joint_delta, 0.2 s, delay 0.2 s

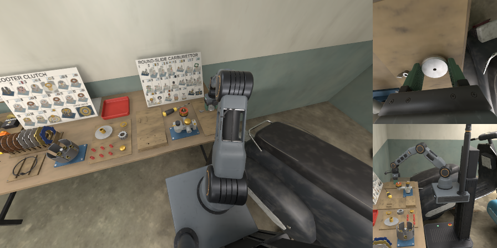R joints 22 44 86 1 50 -21, 547 -192 21, 0 1 -100, -2 -100 -1, 55. Torso joints 459. Base. Head -17 54. Camera 10 145 650, 57 -17 -80, -29 -96 0

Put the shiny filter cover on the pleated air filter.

R463426545500529538485 B500500500
